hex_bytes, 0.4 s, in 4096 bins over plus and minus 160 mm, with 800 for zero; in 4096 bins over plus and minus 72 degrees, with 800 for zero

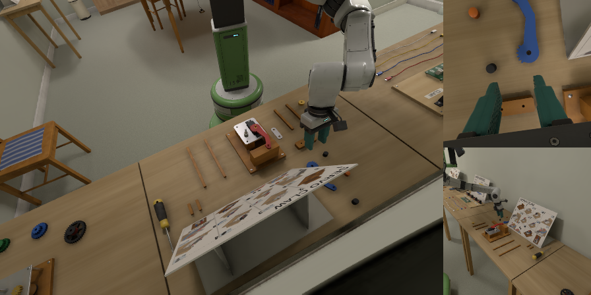R 225 564 388, 7 98 -18, -91 -1 -42, 42. Base. Camera 648, -13 81 57, 99 15 0

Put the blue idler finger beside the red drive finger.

A1492F9AE7F58DC85F8C9800800800
